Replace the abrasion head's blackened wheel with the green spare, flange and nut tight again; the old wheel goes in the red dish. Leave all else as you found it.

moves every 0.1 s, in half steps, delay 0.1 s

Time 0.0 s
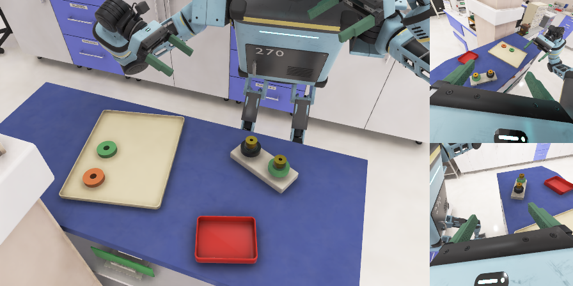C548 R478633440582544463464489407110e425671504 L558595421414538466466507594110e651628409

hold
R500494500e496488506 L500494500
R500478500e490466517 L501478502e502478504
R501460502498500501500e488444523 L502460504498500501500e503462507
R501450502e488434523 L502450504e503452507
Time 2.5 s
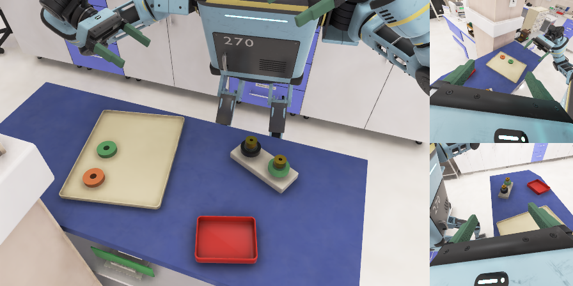C548 R450619428583543464465489407110e395650501 L530581411414539465465507593110e627615404

B510483501
B506490501
hold
hold
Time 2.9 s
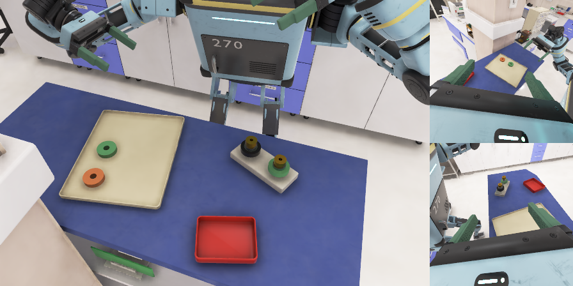C548 R443619426583543464466489407110e386650498 L523581408415539465465507593110e619615401

hold
hold
hold
hold
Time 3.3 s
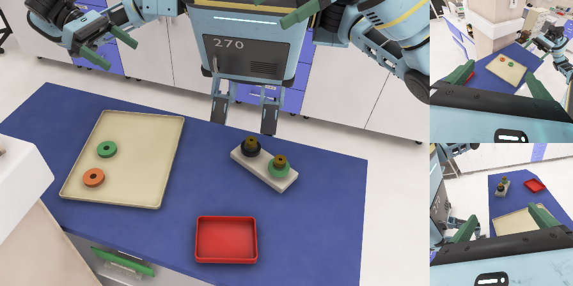C548 R444619426583543464466489407110e386650498 L524581409415538465465507593110e619615401

hold
R503504497507502501460 L502510499488506488460
R505508491513506501460 L499520498476514475460
R507510486519510503461 L498530494469522468460
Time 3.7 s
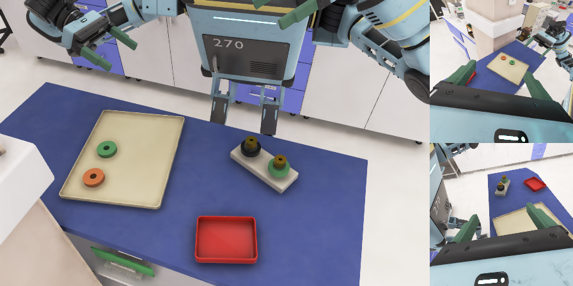C548 R444619425582545465465492407096e386649498 L524583408416542465468514594097e619614401

R510514483521510504500 L498540494465528463500
R512516477524512505500 L499552492460534456500
R514520472525516507500 L498562490455540452500
R516524467525518509500 L498572490455548450500
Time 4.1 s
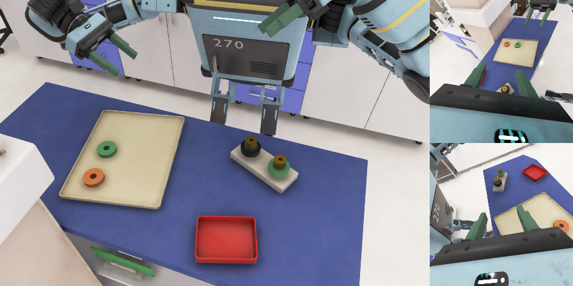C548 R447622421578554467457506410064e383642496 L524592407423556470499546589065e618614400

R519526464526520511500 L498578490454554448500
R524530459527522512500 L499580487454560448500
R524532455526524515500 L499580487456566447500
R523532453524526516500 L499582487460572447500
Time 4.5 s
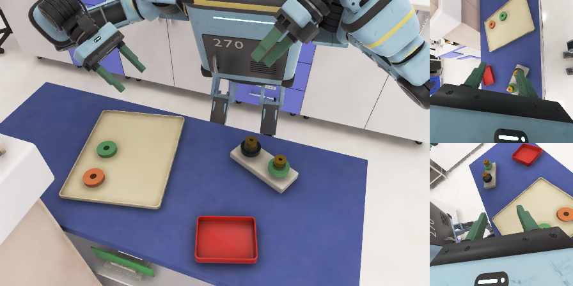C548 R451629413567567468443519420064e383637487 L523609404437574477552562558065e616617399

R523532453520528517500 L499582487463576448500
R524532455517530519500 L499580487468580451500
R522532456515532520500 L498578486473582453500e484494494
R522532454510532519500 L497578484477582456500e482490494
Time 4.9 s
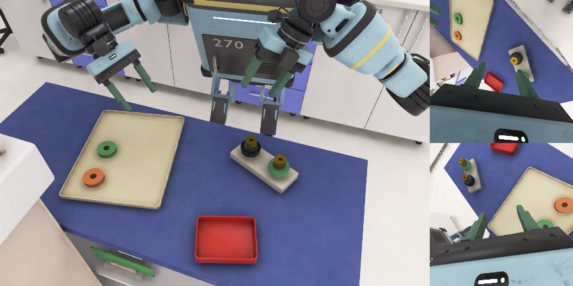C548 R457636403550580466425520437064e388636471 L523626402458590487591542500065e610620398

R520528455506532519500 L498574481481582460500e482486494
R517522462503530518500 L496572480489578463500e475492493
R512518471501528517500 L495564478492574466500e473488492
R506514478499526513500 L494550481495570472500e471482493
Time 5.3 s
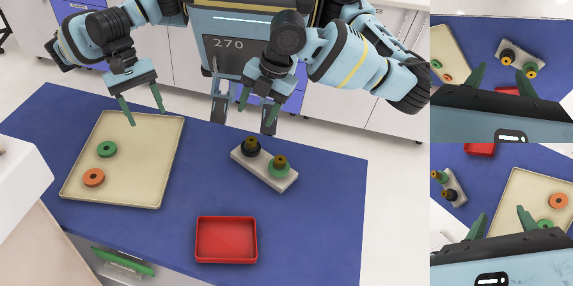C548 R461641394530587461410511457064e394635459 L522643397480598495581513443065e606618396

R504510483498524512500 L498536486498564475500e469484494
R502504490497520512500 L499520492501554478500e476474495
R500502496496516511500 L502510495502544484500e480468498
R499500498498510505500 L501504497500528489500e488484498
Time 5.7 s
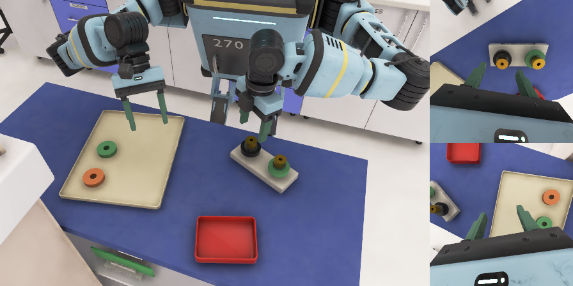C548 R462643391513588455403501474064e398634452 L522650394498600500546501411065e599611395

R499500498499504503500 L500504500500512496500
hold
L499500498
L500500500500500500500
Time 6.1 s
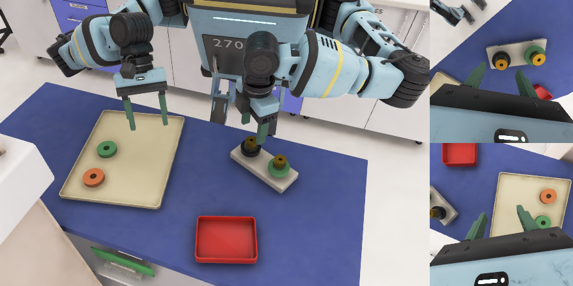C548 R461643391511588454403500476064e399634451 L522650394500600500541500409065e598611395

R500502500 L500500500
hold
hold
L500502500500496500475
L500506500500492500500
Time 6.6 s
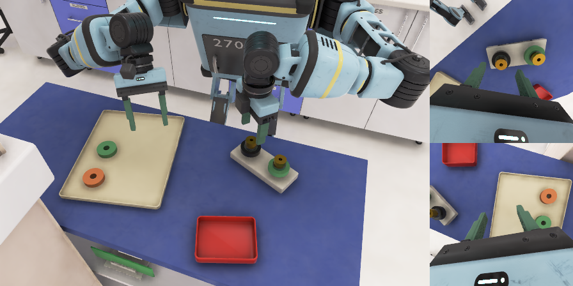C548 R461644391511588454403500476064e399634451 L522650394500600500541500409065e598612395

L498510501500486500500
L498516501500482500500
L498528501500488500500
L501538502
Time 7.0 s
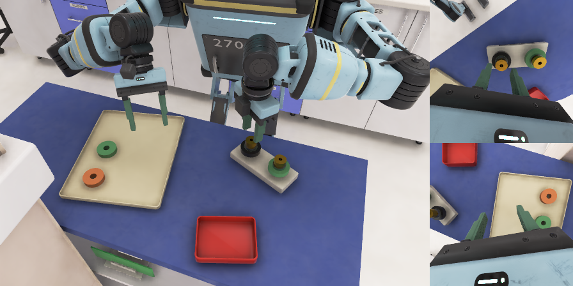C548 R461644391511588454403500476064e399634451 L521652394500600500550500413040e598613395

L500534500
L500524500
L500512500
hold
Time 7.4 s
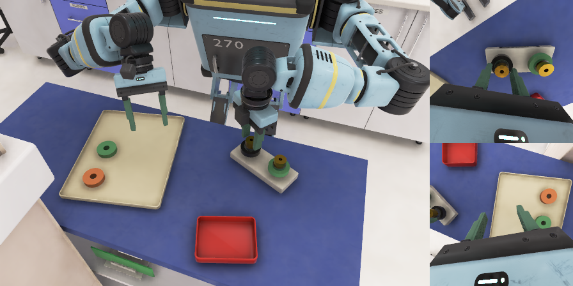C548 R461644391511588454403500476064e399634451 L521659394500600500551500414040e598616395

hold
hold
L500500500500500500460
hold
hold
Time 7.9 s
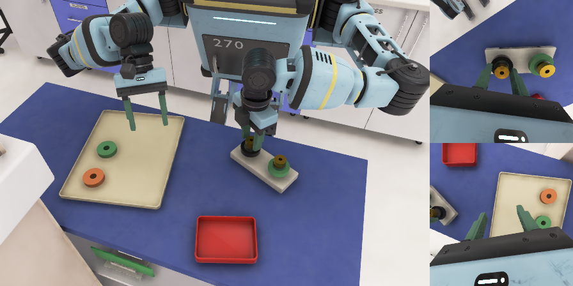C548 R461644391511588454403500476064e399634451 L521660394500600500551500414030e598617395

hold
L499500503500476500500
L499500503500432500500
L499500503500402500500e500494500
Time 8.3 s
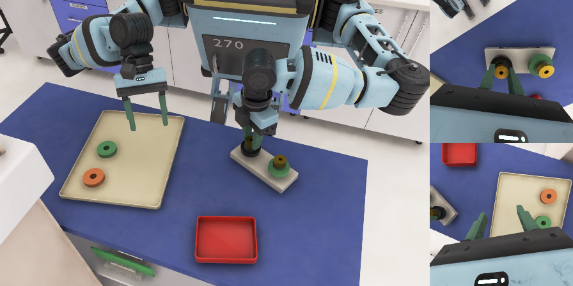C548 R461644390511588454403500476064e399634451 L522660394500600500557500418028e598617395

L499500503500390500500
L499500503501390502500
L501500502501392502500
L500500500500392500500
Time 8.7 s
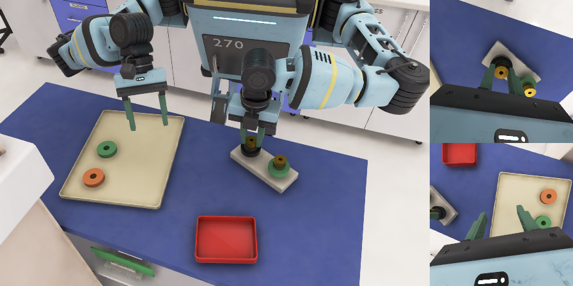C548 R461644390511588454403500476064e399634452 L521659394500600500598500480028e598616395

L500500500500392500500e500492500
L500500500500392500500
L501500502500392500500
L501500502498392501500
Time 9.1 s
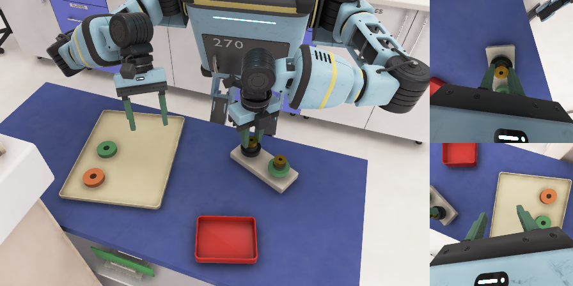C548 R461644391511588454403500476064e399634452 L521659394500600500583499556028e598615395

L501500502498394501500
L501500502500392500500e504494500
L501500502501392502500
L501500502498392501500
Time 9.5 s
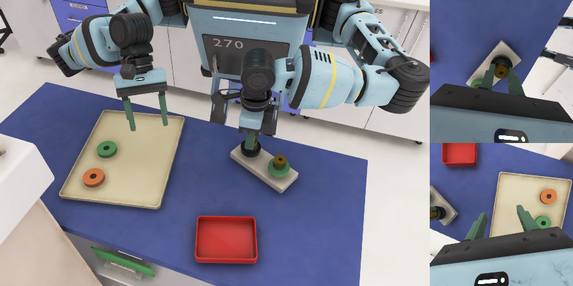C548 R461644390511588454403500476064e399634452 L521659394500600500507500600027e598614395

L501500502500392500500
L501500502500392500500
L502500504498392501500e500492500
L502500504498392501500
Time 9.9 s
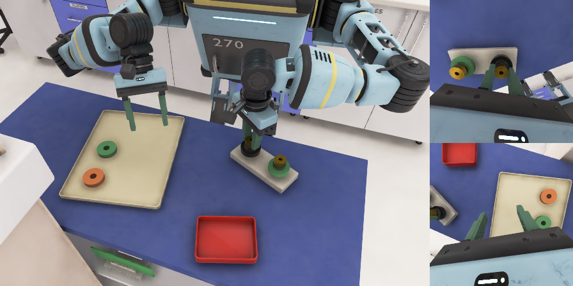C548 R461644390511588454403500476064e399634452 L521659394500600500440500580027e598615395

L502500504500392500500
L502500504501392502500
L502500504501394502500
L500500504500392500500e500492500
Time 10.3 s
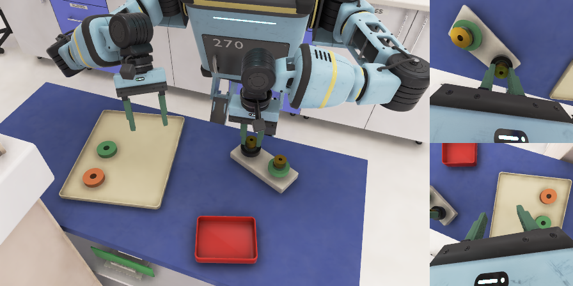C548 R461644390511588454403500476064e399634452 L521659394500600500400500502027e598614395

L500500504501392502500
L500500504499392503500
L499500503498394501500
L499500503500418500500
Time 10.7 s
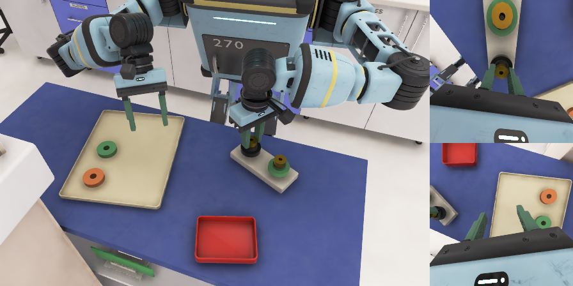C548 R461644390511588454403500476064e399634451 L521659394500600500423500437027e599613395

L499500503501458502500
hold
hold
L499500503500504500515
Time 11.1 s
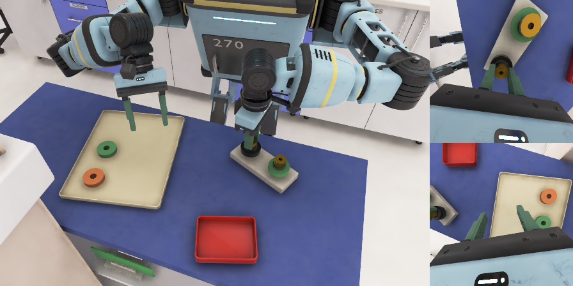C548 R461644390511588454403500476064e399634451 L522659394500600500452501412027e598613395

L499500503500514500510
L499500503500548500500e504496500
L499500503500582500500
L499500503500602500500
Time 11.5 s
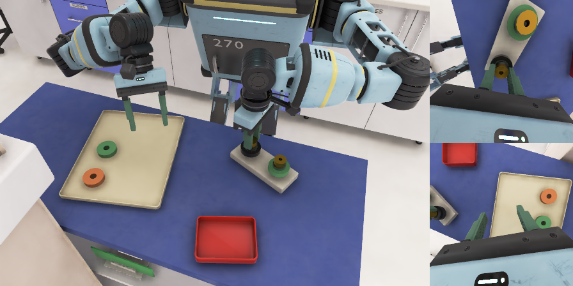C548 R461644390511588454403500476064e399634451 L522659394501600500439500421027e598612395

L499500503500608500500
L500500500500608500500
L500500500500608500500
L500500500500608500500
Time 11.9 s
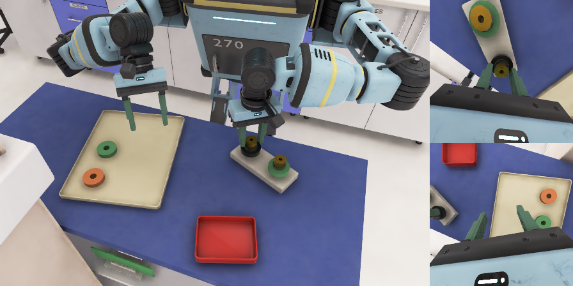C548 R461644391511588454403500476064e399634452 L521659394500600500401500486037e598613395

L500500500500608500500
L500500500502608499500
L500500500501608497500e500496500
L500500500499608498500
